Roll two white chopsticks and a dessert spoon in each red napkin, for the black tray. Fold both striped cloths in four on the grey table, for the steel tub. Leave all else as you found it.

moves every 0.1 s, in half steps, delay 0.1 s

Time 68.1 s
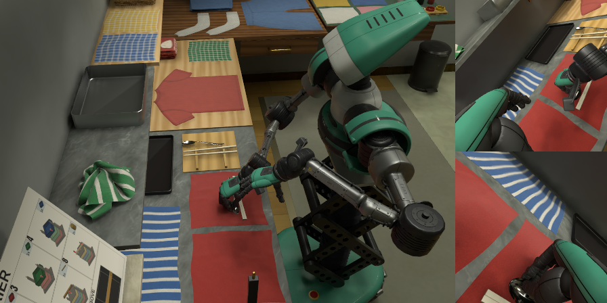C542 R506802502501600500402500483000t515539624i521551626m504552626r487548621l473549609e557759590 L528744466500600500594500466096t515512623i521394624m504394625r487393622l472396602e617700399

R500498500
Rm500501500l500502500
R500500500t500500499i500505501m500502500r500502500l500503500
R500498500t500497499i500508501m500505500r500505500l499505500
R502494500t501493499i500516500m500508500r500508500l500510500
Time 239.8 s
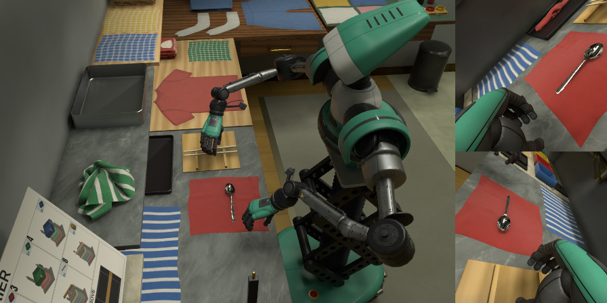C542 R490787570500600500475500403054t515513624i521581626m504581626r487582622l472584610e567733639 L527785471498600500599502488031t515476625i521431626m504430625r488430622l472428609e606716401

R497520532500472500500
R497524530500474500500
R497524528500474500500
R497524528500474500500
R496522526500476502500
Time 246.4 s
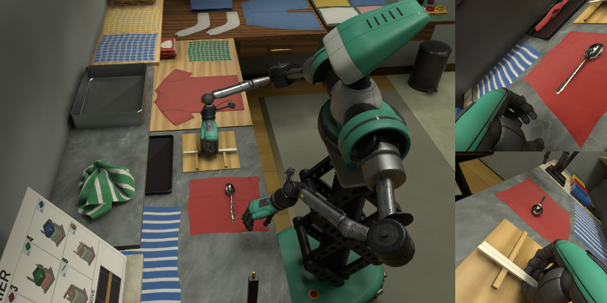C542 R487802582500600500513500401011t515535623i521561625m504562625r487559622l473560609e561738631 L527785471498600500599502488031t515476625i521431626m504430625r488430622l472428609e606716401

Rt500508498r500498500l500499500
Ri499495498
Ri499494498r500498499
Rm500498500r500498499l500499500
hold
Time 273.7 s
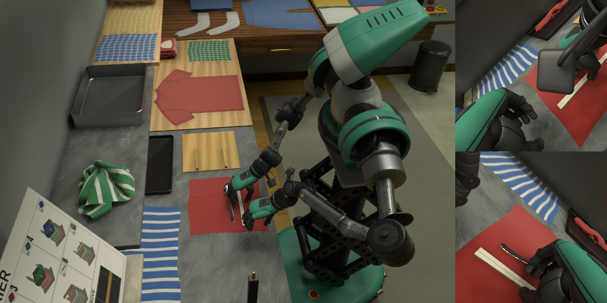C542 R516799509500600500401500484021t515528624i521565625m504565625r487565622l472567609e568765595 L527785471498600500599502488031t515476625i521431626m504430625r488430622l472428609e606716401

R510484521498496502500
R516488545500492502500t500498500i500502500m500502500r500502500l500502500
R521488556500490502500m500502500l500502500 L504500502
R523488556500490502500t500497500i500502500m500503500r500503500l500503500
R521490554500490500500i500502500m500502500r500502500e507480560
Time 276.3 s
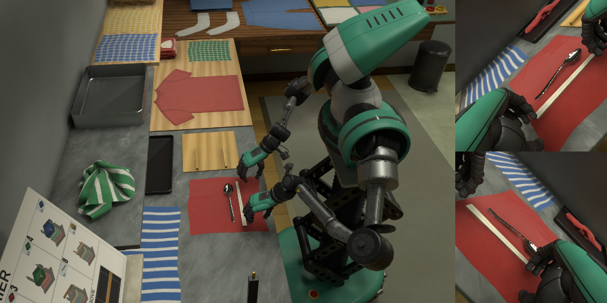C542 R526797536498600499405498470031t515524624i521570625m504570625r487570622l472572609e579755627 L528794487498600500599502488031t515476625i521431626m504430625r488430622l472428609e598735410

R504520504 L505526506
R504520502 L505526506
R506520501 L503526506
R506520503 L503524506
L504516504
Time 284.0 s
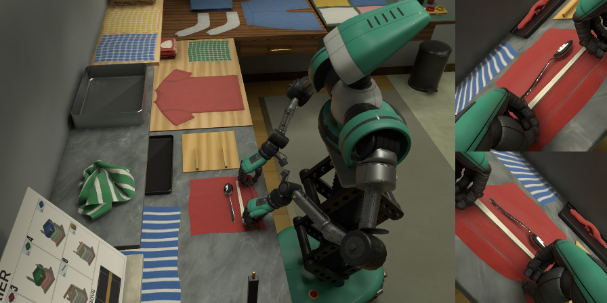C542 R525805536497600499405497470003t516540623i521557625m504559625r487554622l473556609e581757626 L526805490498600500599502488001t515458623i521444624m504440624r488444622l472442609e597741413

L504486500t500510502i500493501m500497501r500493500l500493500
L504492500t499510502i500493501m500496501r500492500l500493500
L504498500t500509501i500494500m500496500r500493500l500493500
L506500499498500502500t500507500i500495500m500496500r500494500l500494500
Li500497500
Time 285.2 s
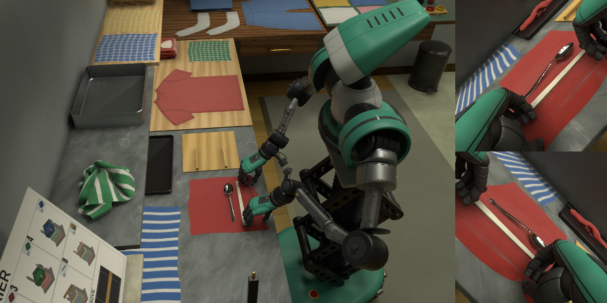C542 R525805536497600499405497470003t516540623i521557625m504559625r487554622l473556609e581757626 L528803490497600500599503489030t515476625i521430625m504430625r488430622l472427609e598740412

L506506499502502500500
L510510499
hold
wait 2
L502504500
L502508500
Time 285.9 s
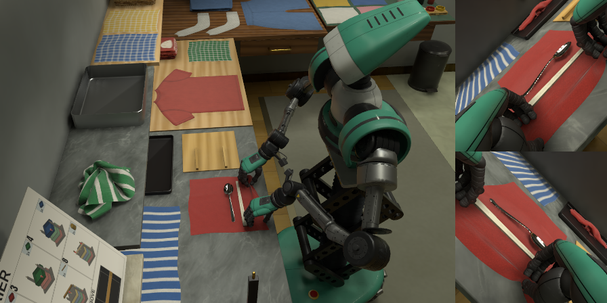C542 R525805536497600499405497470003t516540623i521557625m504559625r487554622l473556609e581757626 L529803490497600501599503488030t515476625i521430625m504430625r488430622l472427609e599740412

L502510502
L502512502
L502510500
L502512498
hold
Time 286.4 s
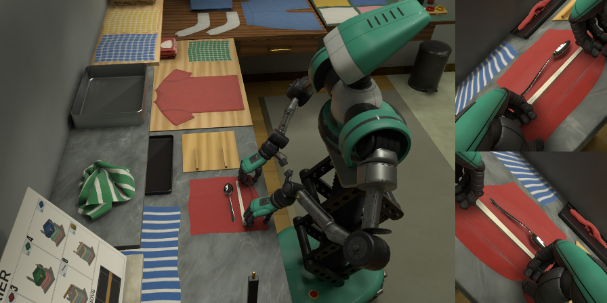C542 R525805536497600499405497470003t516540623i521557625m504559625r487554622l473556609e581757626 L529805490497600501599503488031t515476624i521430625m504430625r488430622l472427609e599740412

hold
L502510500t500501500
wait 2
Lt501501500
hold
Lt501499500r500504500l500504500
Lt501495500i500503500m500501500r500505500l500506500
L500510498t501489498i500505499m500503499
Lt502486497i500507498
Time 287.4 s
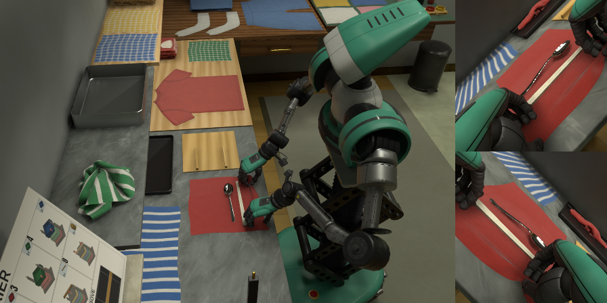C542 R525805536497600499405497470003t516540623i521557625m504559625r487554622l473556609e581757626 L529805490497600501599503488030t514476624i521432625m504431625r488434622l472432609e599740412

L500508498t502487497i500506498m500504499r500502500l500502500
L500506500t501492498r500502500
L500506500i500503500m500502500r500502500l500502500
L500508500t500497500m500502500r500502500
Li500502500r500502500l501502500
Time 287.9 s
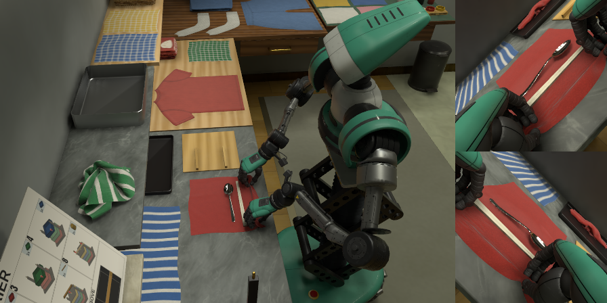C542 R525805536497600499405497470003t516540623i521557625m504559625r487554622l473556609e581757626 L528805490497600501599504488009t516461621i521439623m504435624r488437622l472435609e599741413

L502510500i500502500m500502500r500502500
Lm500502501r500503500l500503500
Lt499503501i500500501m500501501
Lt499500501i500501501m500501501
Lm500501501r500501500l500502500
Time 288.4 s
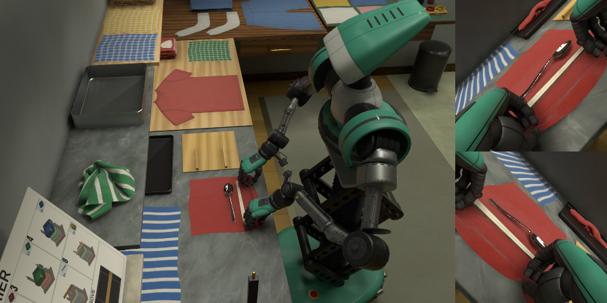C542 R525805536497600499405497470003t516540623i521557625m504559625r487554622l473556609e581757626 L528805490496600501599504488006t516461622i521442624m504438624r488440622l472438609e599741413

L504512500t500496499i500502500m500502500r500502500
Li500502500m500502500l500502500
L504512498t501495498i500503499m500503500r500503500l500502500
L502510498
hold
Lt500497500
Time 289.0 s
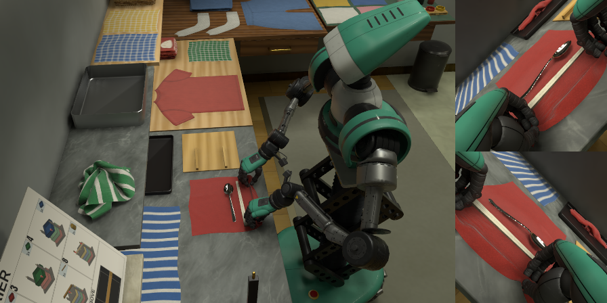C542 R525805536497600499405497470003t516540623i521557625m504559625r487554622l473556609e581757626 L527805490496600501599504488000t516457621i521444623m504442623r488444622l472441609e598741413

Lt500498500i500501500l500501500
hold
Lt500500501i500501501m500500501r500501500
Rt500499500i500499500m500499500 Lt500497499i500502500m500501500l501501500
Rt500504498i500497499m500498499 Lt500496498i500503499m500502500
Rt501509497i500494498m500496499 Lt500494498i500504499m500503500r500502500l500502500
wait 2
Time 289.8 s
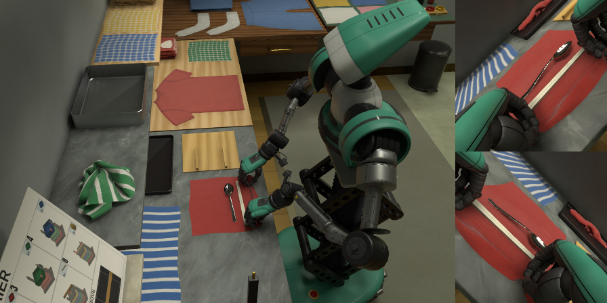C542 R525805536497600499405497470000t516542622i521556624m504558625r487554622l473556609e581757626 L527805490496600501599504488000t516457622i521445624m504444624r488446622l472444609e598741413

Ll500501500
Lt501494498r500501500
Li499504499m500502500
hold
R502508502 L504506498
R500498502502502498500 L502496496t501493498i500505499l500501500
R498488502502502498500 L497486494498500498500r500501500
R498480502t500507497r500499500l500499500 L496478496498500496500m500502499
R498476502502500498500t500507497i499494498m501499499 L496476498t501494498i500506498m500502499r500502500l500501500
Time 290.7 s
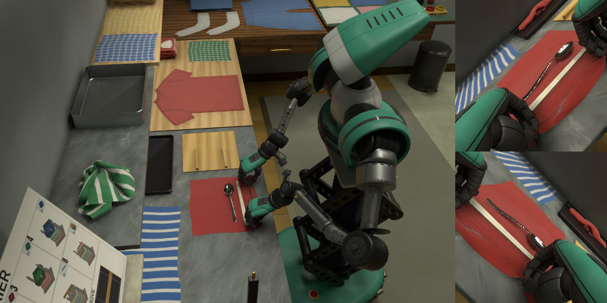C542 R524803536498600499404498471000t516543622i521556624m504556624r487554622l473556609e580756626 L527803489497600500599503488000t515455622i521445625m504446624r488448622l472446609e597740412

R498478502 L496476498l500501500
R498484500 L498484498t500503503i500503501m500502502r500505500l500505500
Rm500499500
Lt500502502i499504500m500503501r500499500l501500500
R502500500 L502500500t500498499i499504498m500501499
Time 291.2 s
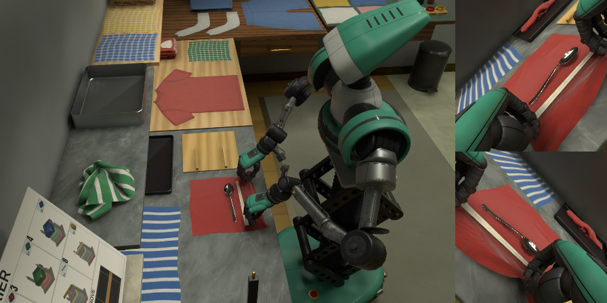C542 R523799537499600500404499471000t516543622i520556624m504555624r487553622l473555609e579756626 L525798489498600500599502488000t515458624i521446626m504448626r488452622l472450609e597739412

L504502500t500499499i500502499m500499499r500496500l500496500
L508504499500498500500m500499500
L510506499500496502500t500506500i500495500m500494500r500493500l499493500
L510506499500496502500t500507501i500494501r500497500l500495500
L510506499500496500500t500507500i500494499m500494500r500492500l500494500
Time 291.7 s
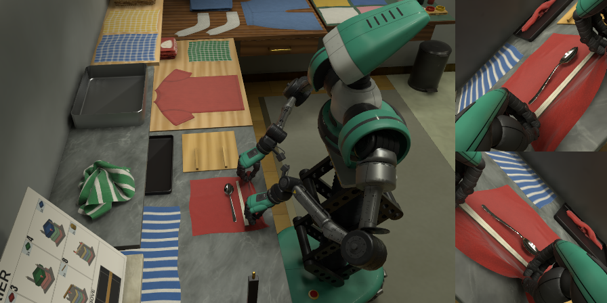C542 R523798537499600500404499471000t516543622i520556624m504555624r487553622l473555609e578756626 L526799489498600500599502489000t515459624i521447626m504447625r488447622l472445609e597739412

L510506501500496500500i500496500r500497500l501498500
L510506501500496500500t501505500i500495499m500495500r500493500l500494500
L510504499500496502500t501510500i500490500m500491500r500491500l500489500
L508504499t500514500i500487500m500486500r500491500l500488500
Lt500511500r500490500l501490500
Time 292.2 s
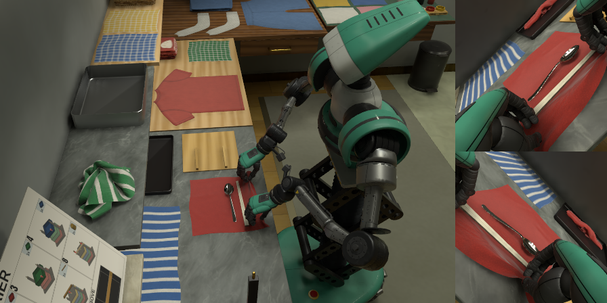C542 R523798537499600500404499471000t516543622i520556624m504555624r487553622l473555609e578756626 L528799489497600500600503493020t515471624i521435625m504435625r488436622l472433610e599740412

Lr500492500l500493500
hold
hold
L502504500
L504510500
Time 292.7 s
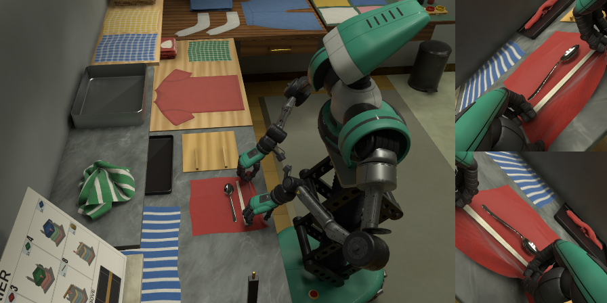C542 R523798537499600500404499471000t516543622i520556624m504555624r487553622l473555609e578756626 L528800489497600500600503493038t515479624i521427626m504426625r487426622l472424609e599740412

L504514502
L504516502
L504512500
hold
hold
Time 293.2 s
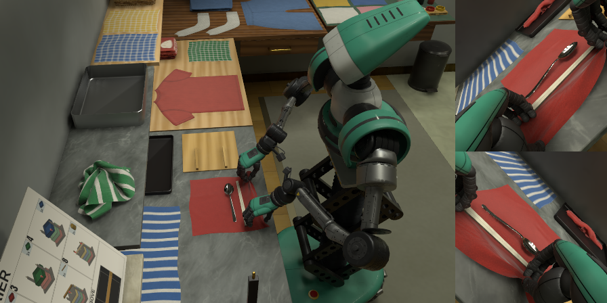C542 R523798537499600500404499471000t516543622i520556624m504555624r487553622l473555609e578756626 L529802489497600500600503493038t515480624i521427626m504426625r487426622l472424609e599741412

hold
L502506500
L500510500
hold
hold
hold
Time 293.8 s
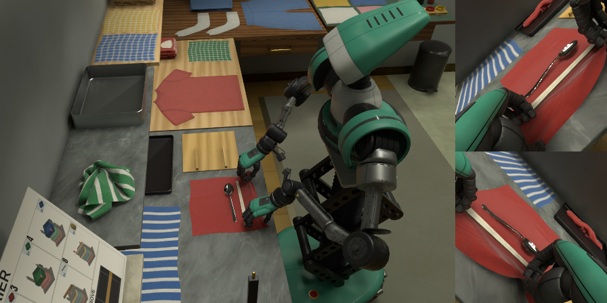C542 R523798537499600500404499471000t516543622i520556624m504555624r487553622l473555609e578756626 L528804489497600500600503493038t515480624i521427626m504426625r487426622l472424609e599741413

L502504500
L502508500
L502510500
L504510500
L504510500
L504510500
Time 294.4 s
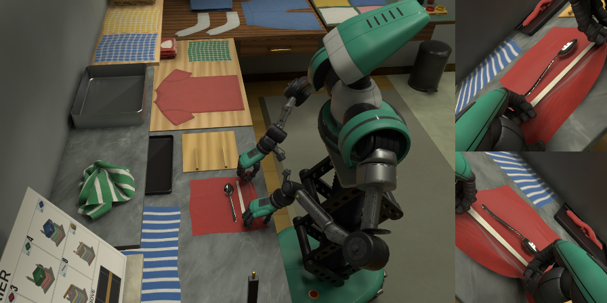C542 R523798537499600500404499471000t516543622i520556624m504555624r487553622l473555609e578756626 L528805489497600500600503493038t515480624i521427626m504426625r487426622l472424609e599741413

hold
hold
Lt501501501
hold
L504510500
hold
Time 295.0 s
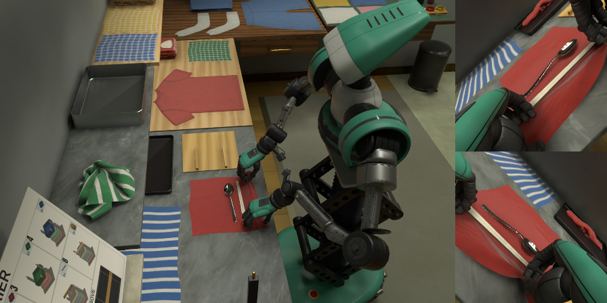C542 R523798537499600500404499471000t516543622i520556624m504555624r487553622l473555609e578756626 L528805489497600500600503493037t514479624i521427626m504426625r487426622l472424609e599741413

hold
hold
L502510500t501499500i500501500r500504500l500504500
Lt501494499i500504499m500501500r500506500l500506500
L500510500t501489498i500506499m500502500
L500508498t502485497i499507498m500503499
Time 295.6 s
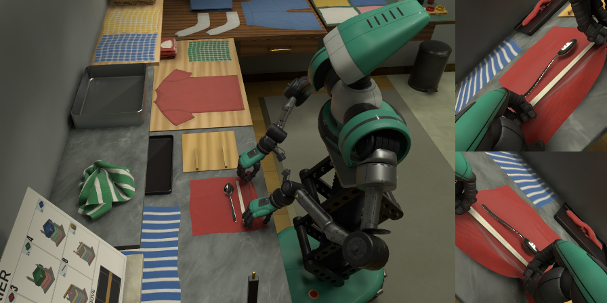C542 R523798537499600500404499471000t516543622i520556624m504555624r487553622l473555609e578756626 L528805489497600500600503493035t514478624i521429625m504427625r487431622l472429609e599742413

L498508498i499505499m500503499
L498506500t501492498i500505499m500504499r500502500l500502500
L500506500t500495499m500503500r500503500l500503500
L500506500i500503500
L500508500t500497500i500502500m500502501r500503500l500503500
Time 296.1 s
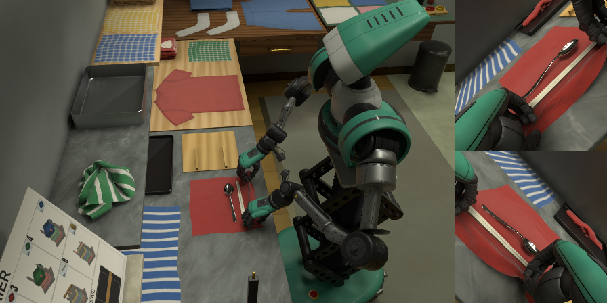C542 R523798537499600500404499471000t516543622i520556624m504555624r487553622l473555609e578756626 L527805489497600500600503493013t516463621i521437623m504432624r488434622l472432610e599742414

L500508500i500502500m500502501r500503500l501503500
L500510500t500498500i500502500m500502501
Lt500497499i500502500m500502500r500502500l500503500
L502508500i500502501r500502500
L502510500m500501501r500502500l500502500
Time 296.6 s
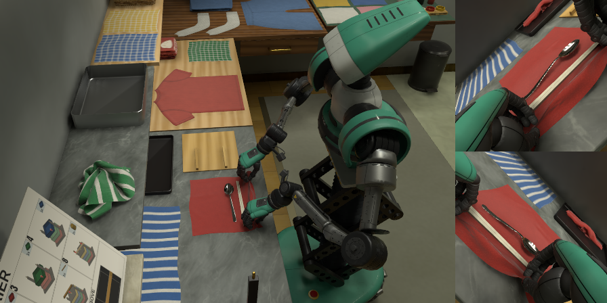C542 R523798537499600500404499471000t516543622i520556624m504555624r487553622l473555609e578756626 L526805489496600500600504493005t516459621i521441623m504437623r488438622l472436610e598742414

L500510500t500498500i500501500r500502500
Li500501500m500501501r500502500l500502500
L502510500t500497500
Li500501500m500500501r500502500l500502500
Lt500496499i500501500m500500501
Lm500501501r500502500l500502500
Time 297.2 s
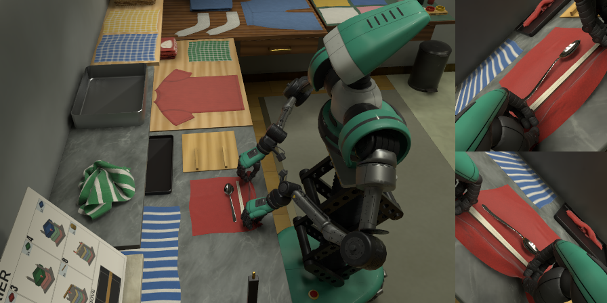C542 R523798537499600500404499471000t516543622i520556624m504555624r487553622l473555609e578756626 L525805489496600501600504493001t516458621i521444623m504440623r488441622l472440610e598743414

Li500502500
hold
Lt500496499r500501500
Li500502500l500501500
Lt501495499m500501500r500501500
hold
Lt501494498i500503499r500501500
Lm500501500r500501500l500501500
hold
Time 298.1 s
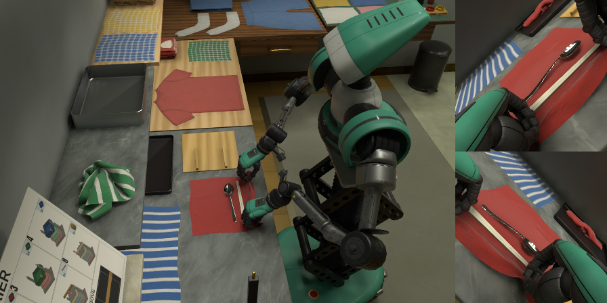C542 R523798537499600500404499471000t516543622i520556624m504555624r487553622l473555609e578756626 L525805489496600501600504493000t516458622i521444623m505442624r488444622l472442609e598743414

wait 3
L506504497
L504498498
L502492500498502498500
L502486500t500499500i500502500m500499501
R504502502 L502484500500500498500t500503501i500500501r500501500
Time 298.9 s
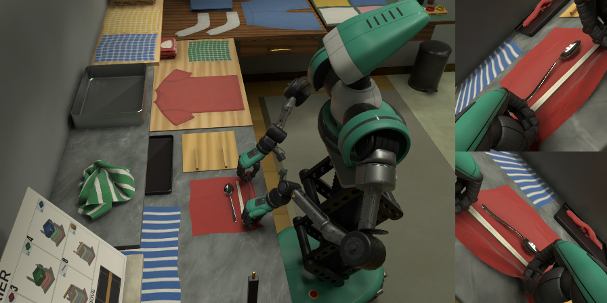C542 R523798537499600500404499471000t516543622i520556624m504555624r487553622l473555609e578756626 L525803489497600500600503492000t516457622i521444624m505442624r488445622l472443609e597742414

L502486498500500498500t500502501
L500486500500502498500i500501500l500501500
L500486500r500501500
L502492500t500499500m500501500
Lt500497500i500502500l501501500
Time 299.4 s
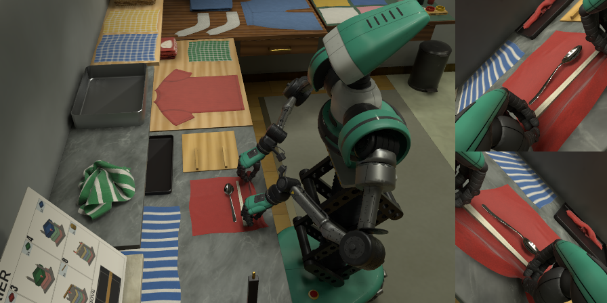C542 R523798537499600500404499471000t516543622i520556624m504555624r487553622l473555609e579756626 L524800489499600500600501492001t516459622i521445624m505441625r488446622l472444609e597741413

Lt499501502i500502501m499503501r500505500l501506500
Lt499501502m499504501r500503500l500503500
Lt500499501i500504500m500504500
L504500500t500507500i500494500m500497500r500492499l500492500
L508502501t500508500i500493500m500494500l500491500
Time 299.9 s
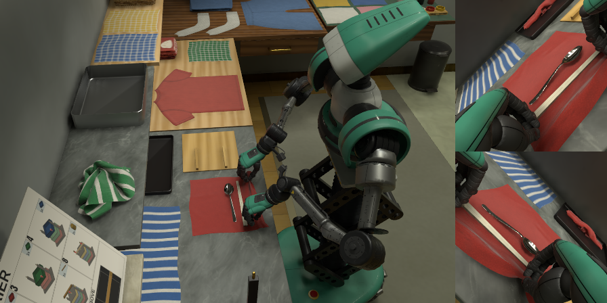C542 R523798537499600500404499471000t516543622i520556624m504555624r487553622l473555609e579756626 L525799489499600500600501492000t515460624i521447625m504445625r488448621l472446610e597740413

L512504503t500504500i500496500m500498500r500494500l500495500
L514504503500500502500t500506500i500495500m500495500r500493501l500493500
L514502503t500503500m500497500r500495501
L514504503t500509500i500491500m500491500r500491500l500490500
L512504501t500510500i500490500m500490500r500490500l501491500
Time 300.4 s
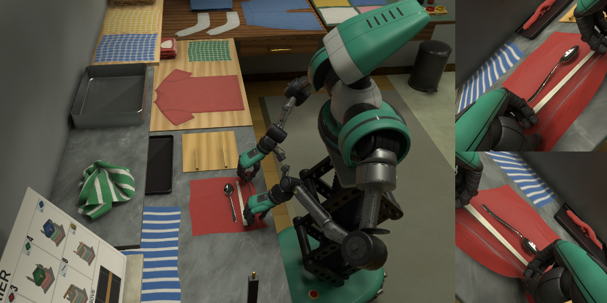C542 R523798537499600500404499471000t516543622i520556624m504555624r487553622l473555609e579756626 L527800490498600500600502492017t515469624i521437625m504437625r488436622l472434610e598741413

Lm500492500r500492500l500493500
hold
hold
hold
L504508502
L504512502
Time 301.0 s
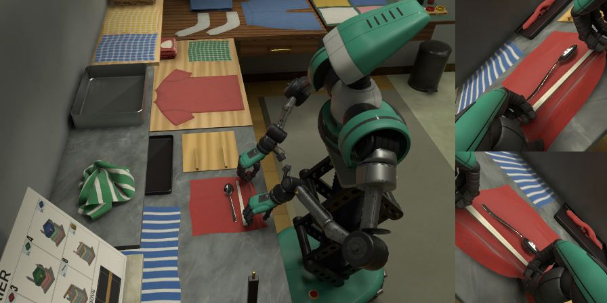C542 R523798537499600500404499471000t516543622i520556624m504555624r487553622l473555609e579756626 L528800490498600500600502492033t515477624i521429625m504429625r487429622l472427610e598741413

L504514502
L504512502
L504508502
hold
hold
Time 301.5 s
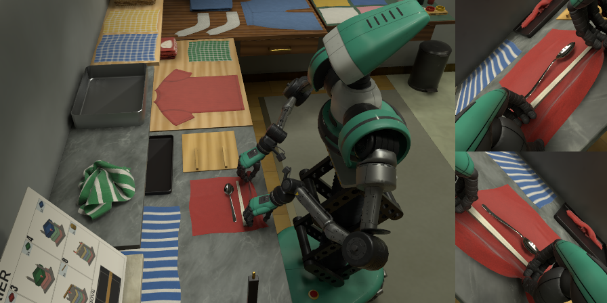C542 R523798537499600500404499471000t516543622i520556624m504555624r487553622l473555609e579756626 L528803490498600500600502492033t515477624i521429625m504429625r487429622l472427610e599742413

L498506500
L494508499
L496506498
hold
hold
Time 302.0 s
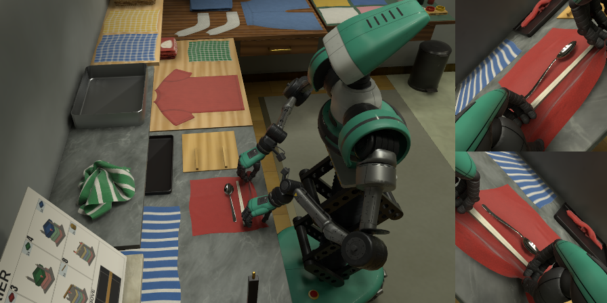C542 R523798537499600500404499471000t516543622i520556624m504555624r487553622l473555609e579756626 L527804490498600500600502492033t515477624i521429625m504429625r487429622l472427610e598742414

hold
L502506502
L502510502
L504510500
L504510500
L504510500
L504512500
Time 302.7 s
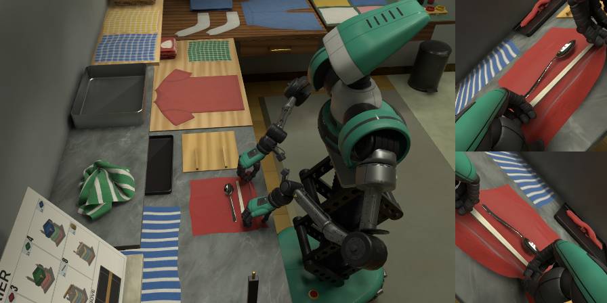C542 R523798537499600500404499471000t516543622i520556624m504555624r487553622l473555609e579756626 L527805490498600500600502492033t515477624i521429625m504429625r487429622l472427610e598743414

hold
hold
Lt501500501
Lt502500501
R502500500
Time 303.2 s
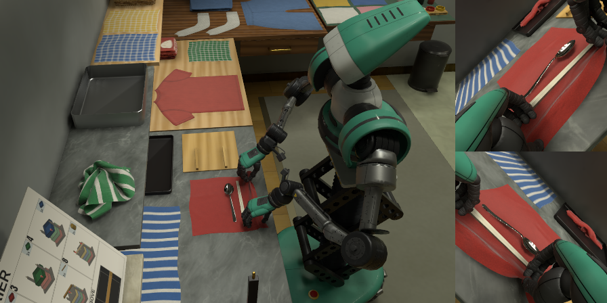C542 R523798537499600500404499471000t516543622i520556624m504555624r487553622l473555609e579756626 L527805490498600500600502491033t514477624i521429625m504429625r487429622l472427610e598743414

hold
hold
Lt502499500i500501500m500501500r500502500l500501500
L504510498t501495499i500502500r500506500l500505500
L506510497t502490498i500504499m500502499
L506508497t502486497i500506499m500503499
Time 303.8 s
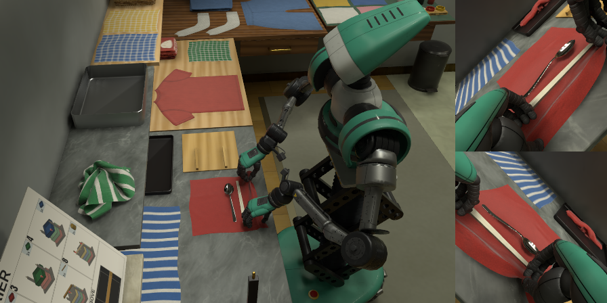C542 R523798537499600500404499471000t516543622i520556624m504555624r487553622l473555609e579756626 L527805490498600500600502491030t514475624i521431625m504430625r487432622l472430610e598743414

L508508497t501487497i500506499m500504499l500502500
L508508499i500505499r500501500l500502500
L510508499t500495499i500504499m500503500r500502500l500503500
L510510499500500500500t500497500i500504500m500503500r500503500
Ll501502500
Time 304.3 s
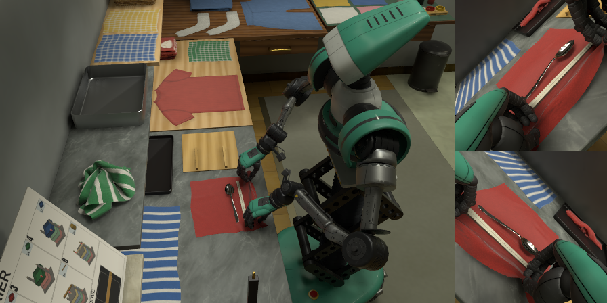C542 R523798537499600500404499471000t516543622i520556624m504555624r487553622l473555609e579756626 L528805490497600500600503491009t516461621i521437624m504435624r488436622l472434610e599743414

L508510499t500498500i500503500m500502501r500503500l501502500
L510510499t500497499i500503499m500502500r500503500l500503500
L512510497t500497499i500503499m500502500r500503500
L510512497t500497499m500502500l500503500
L510510499t500498500
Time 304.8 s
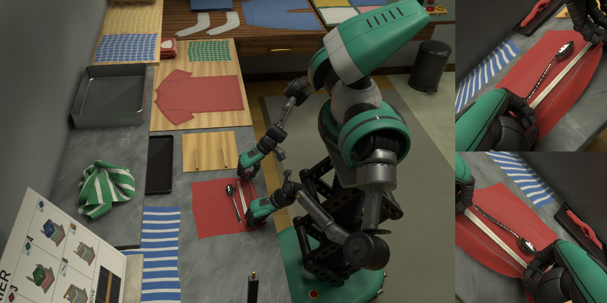C542 R523798537499600500404499471000t516543622i520556624m504555624r487553622l473555609e579756626 L529805490497600501600503491002t516457620i521441623m504439623r488440622l472438610e600742413

L510510499i500502500r500501500
hold
Lt500498500m500501501r500501500
Li500503500r500502500l500501500
hold
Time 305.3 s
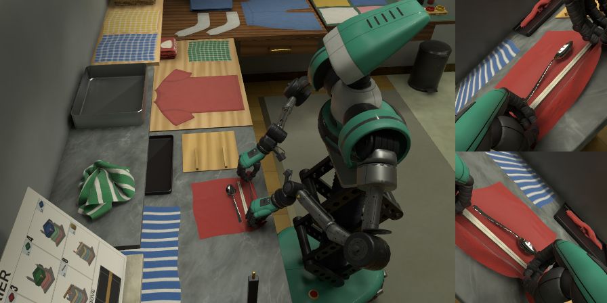C542 R523798537499600500404499471000t516543622i520556624m504555624r487553622l473555609e579756626 L529805490497600501600503491000t516456621i521442623m504440623r488441622l473440610e600742413

Lm500501500l500502500
Lr500501500
Lr500501500
Lt500497499i499503499m500502500
Lt500496499
Li500504499
Lr500501500l500501500
Lm500501500
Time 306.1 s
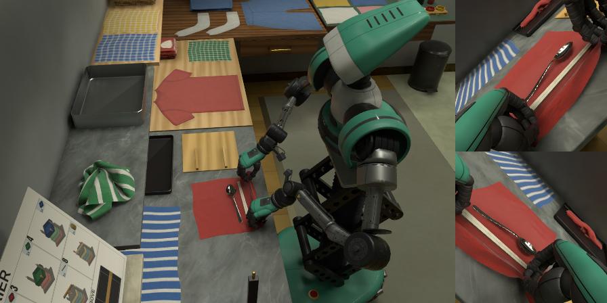C542 R523798537499600500404499471000t516543622i520556624m504555624r487553622l473555609e579756626 L529805490497600501600503491000t516456621i521442624m504442624r488444622l472442610e600742413

Lt500496498
Li499505499m500501500r500501500
L506506497l500501500
L506498497
L506492495m500501500
L504488498t501495499
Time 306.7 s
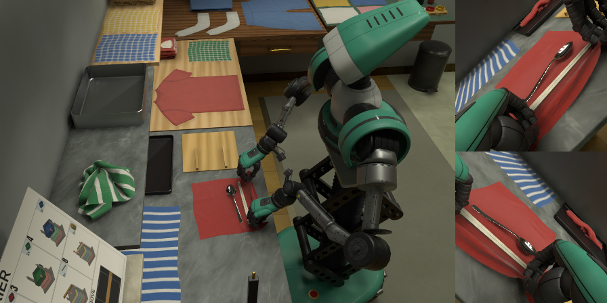C542 R523798537499600500404499471000t516543622i520556624m504555624r487553622l473555609e579756626 L530805490497600501600503491000t515456621i520443624m504443624r488445622l472443610e600742413

L502486498500500498500
L502486500
L502486500t501494498i500506498m500501500r500501500l500501500
L502488498498500500500
L502492498
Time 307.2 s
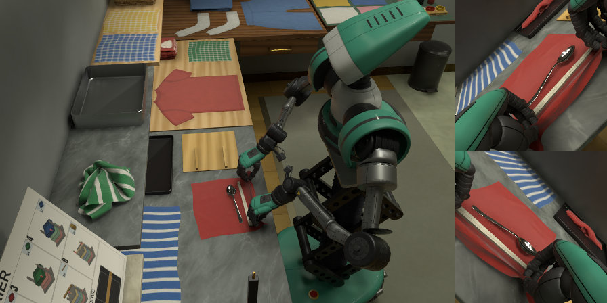C542 R523798537499600500404499471000t516543622i520556624m504555624r487553622l473555609e579756626 L529800489498600500600502492000t516456622i521442625m504445624r488446622l472444610e599740412

L504498500m500501500r500501500
hold
hold
Lt501494498l500501500
hold
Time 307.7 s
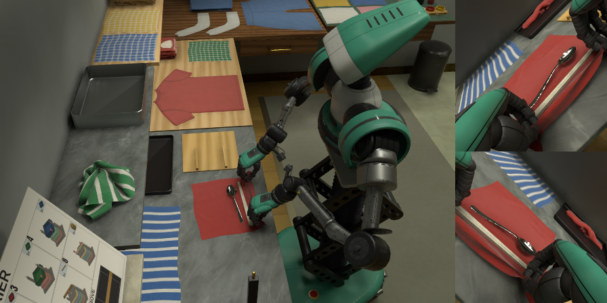C542 R523798537499600500404499471000t516543622i520556624m504555624r487553622l473555609e579756626 L529800489498600500600502492000t516456622i521442625m504445624r488447622l472444610e599740412

R500500500 L500500500i500507498
R494498499 L494498499500500498500
R488494499 L490496497
R486494499500498500500 L490496497t501493498m500501500r500501500
R488494499500498498500 L490496497500498500500
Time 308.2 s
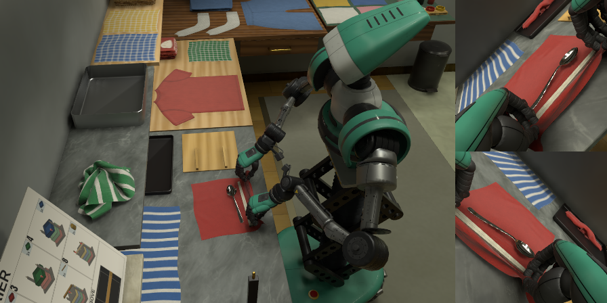C542 R521797536499600500404499470000t516543622i520556624m504555624r487553622l473555609e578756625 L528799489499600500600501492000t516456622i521443625m504445624r488447622l472445610e598740412

R488494499 L489496495i499507498
R488494499 L489494495t500493497i499508498m500501500r500501500l500501500
R488494497500498500500 L489496495500498498500
R486496497 L488498497t501492497m500502499
R486498497 L486500497i499508497r500501500l500501500
